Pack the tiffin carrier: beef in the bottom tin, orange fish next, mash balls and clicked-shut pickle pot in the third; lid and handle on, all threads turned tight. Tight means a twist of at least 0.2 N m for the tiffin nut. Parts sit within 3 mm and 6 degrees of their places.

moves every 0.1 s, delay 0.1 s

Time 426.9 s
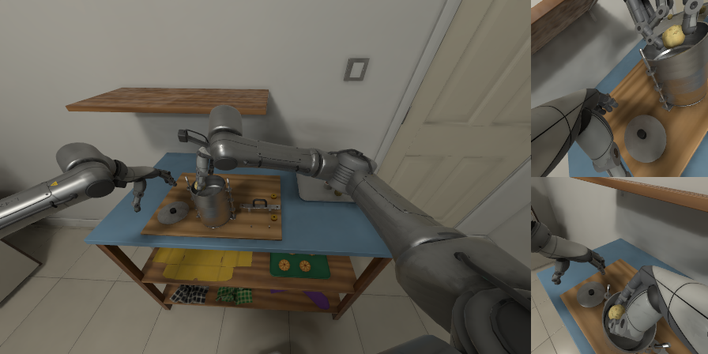C538 R447590357469590470463518591015t515526634i517567636m507547574r490545566e557570344 L404608362500600500463500407104t508520628i525378630m506378630r489377626e353565261 E486538

R502524500
R502513499
R501504499
hold
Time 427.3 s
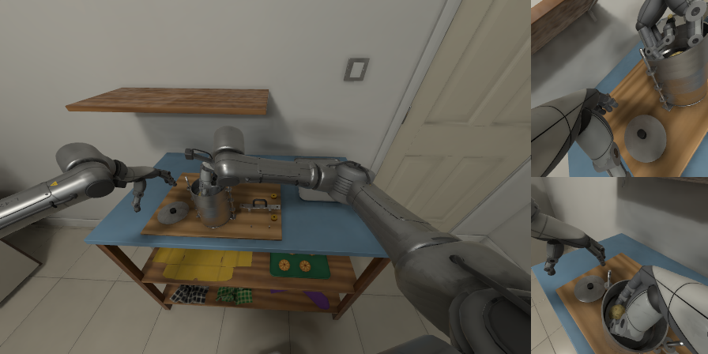C538 R447600357469590470463517591015t515526634i517567636m507547574r490545566e558577342 L404608362500600500463500407104t508520628i525378630m506378630r489377626e353564261 E486538

hold
hold
hold
R503499500 L502499500
R504499500 L503499500
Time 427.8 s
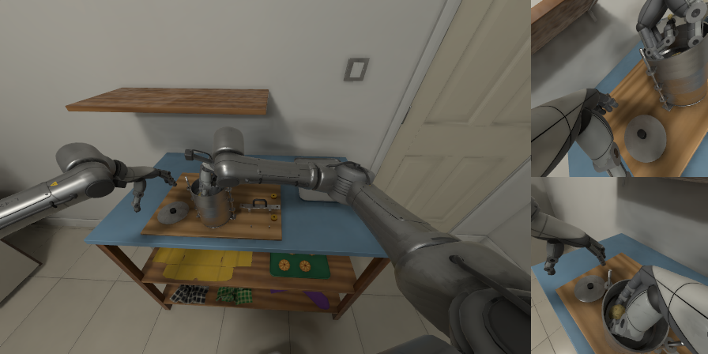C538 R446600357469590470463517591015t515526634i517567636m507547574r490545566e558577342 L404608362500600500463500407104t508520628i525378630m506378630r489377626e353564261 E486538

L503498500
R502499500
hold
L501499499
hold
